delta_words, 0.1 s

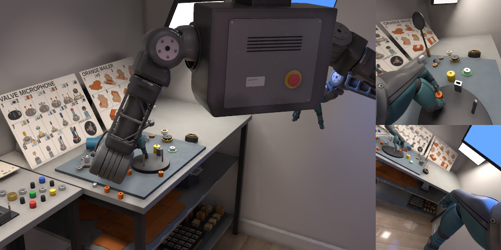R 493 570 1516, 0 100 0, -73 -1 68, 96, tips 15 -12 123, 21 106 124, 4 106 125, -13 107 122. L -148 697 1456, 34 93 12, 29 2 -96, 10, tips 15 -28 124, 16 -62 126, 6 -45 63, -10 -43 56. Base. Camera 738, 1 37 93, 100 -3 0

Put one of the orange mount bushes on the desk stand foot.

L right 0 tipaway 0 open 12t500507500i499488499m500502506r500503507
